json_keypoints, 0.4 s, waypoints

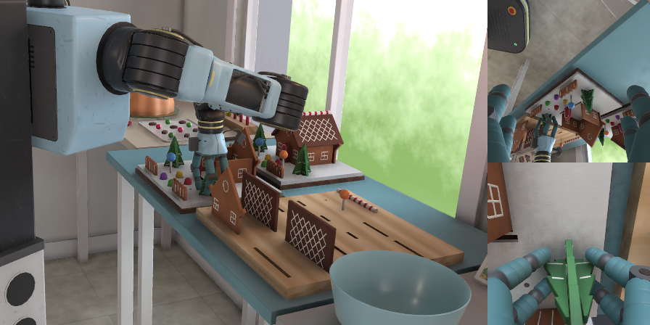R 461 -81 864, -2 -6 -100, -50 -87 6, 33, tips 19 -25 131, 19 24 131, -19 24 131, -19 -24 131. L 468 328 1044, 10 -43 -90, 98 22 1, 112, tips 19 66 131, 19 -66 131, -19 -66 131, -19 66 131. Base. Camera -704 -878 1352, 82 50 -29, 53 -84 6
{"right": {"points": [463.7, -73.8, 983.5, 474.6, -57.7, 862.1, 448.3, -103.6, 865.2], "thumb": [18.5, -24.9, 130.8], "index": [18.6, 24.3, 130.9], "middle": [-18.6, 23.7, 131.2], "ring": [-18.6, -23.7, 131.0]}, "left": {"points": [455.7, 379.9, 1151.8, 532.1, 342.7, 1044.5, 403.6, 313.7, 1043.8], "thumb": [18.6, 66.1, 131.0], "index": [18.6, -66.1, 131.0], "middle": [-18.6, -66.1, 131.0], "ring": [-18.6, 66.1, 131.0]}, "base": [0.0, 0.0, 0.000]}

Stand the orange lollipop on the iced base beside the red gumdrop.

{"right": {"points": [463.9, -74.6, 1002.0, 475.3, -57.6, 880.6, 447.9, -105.4, 883.9], "thumb": [18.5, -25.8, 130.6], "index": [18.6, 25.3, 130.6], "middle": [-18.6, 25.1, 131.0], "ring": [-18.6, -24.9, 130.8]}, "left": {"points": [455.0, 380.3, 1151.3, 532.1, 342.0, 1044.9, 403.7, 312.8, 1043.8]}, "base": [-0.3, -0.4, 0.000]}
